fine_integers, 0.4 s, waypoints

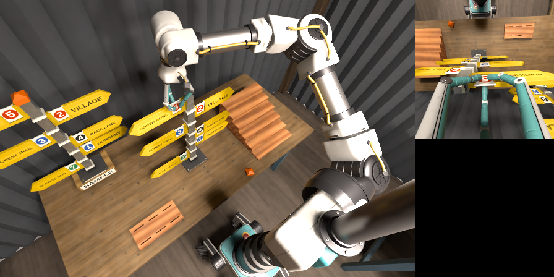R 584 39 500, 5 0 -100, 52 86 2, 17, tips 0 -15 199, 13 6 199, -15 8 200. Base. Camera 102 274 1104, 41 -34 -84, -60 -80 3
58402,3894,49965,8319,29790,149,1744,0,-1461,19891,1256,643,19908,-1450,819,19978,0,0,0

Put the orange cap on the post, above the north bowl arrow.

58340,3837,51441,8319,29788,156,1883,0,-1722,19983,1524,857,19958,-1508,888,19974,5,-7,0
